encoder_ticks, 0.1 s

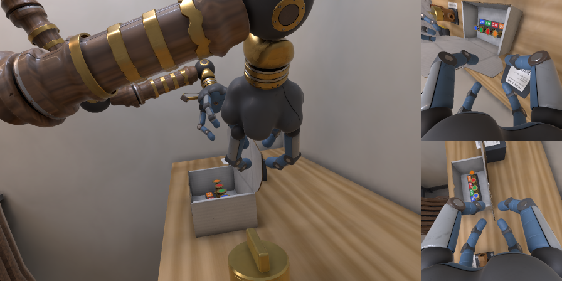R joints 24 23 -17 81 48 -100 57, 711 -192 197, 8 65 -76, 58 -65 -49, 46, tips 0 -33 179, 33 0 179, 0 33 179, -33 0 179. L joints 5 21 6 84 40 -103 -35, 708 160 196, 9 -65 -75, -81 39 -43, 85, tips 0 53 178, 53 0 178, 0 -52 179, -52 0 179. Torso joints 617. Base. Camera 575 -656 319, 10 98 -19, 99 -12 -11
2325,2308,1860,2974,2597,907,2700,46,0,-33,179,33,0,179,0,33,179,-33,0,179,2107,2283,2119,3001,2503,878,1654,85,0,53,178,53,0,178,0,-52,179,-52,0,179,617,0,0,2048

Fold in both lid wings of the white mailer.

2310,2308,1865,2954,2590,923,2758,46,0,-33,179,33,0,179,0,33,179,-33,0,179,2089,2287,2120,2977,2495,894,1720,65,0,42,178,42,0,178,0,-40,179,-40,0,179,617,0,0,2048
